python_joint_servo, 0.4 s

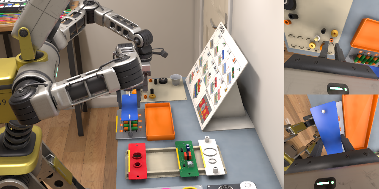R joints 104 -1 -101 95 -76 79 6, 348 82 79, 0 -1 -100, 100 -6 0, 57. L joints 110 57 -117 108 -82 77 -135, 421 266 54, -1 0 -100, -6 -100 0, 21. Torso joints 372. Base. Camera 306 -1413 912, 5 88 -47, 100 -8 -5
right.servo_j([1.824, -0.010, -1.762, 1.651, -1.333, 1.371, 0.098])
right.gripper.move(0.057)
left.servo_j([1.926, 0.994, -2.049, 1.893, -1.438, 1.347, -2.362])
left.gripper.move(0.021)
torso.move(0.372)
base.move(0.000, 0.000, 0.000)

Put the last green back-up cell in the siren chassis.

right.servo_j([1.812, -0.012, -1.773, 1.652, -1.346, 1.360, 0.101])
right.gripper.move(0.051)
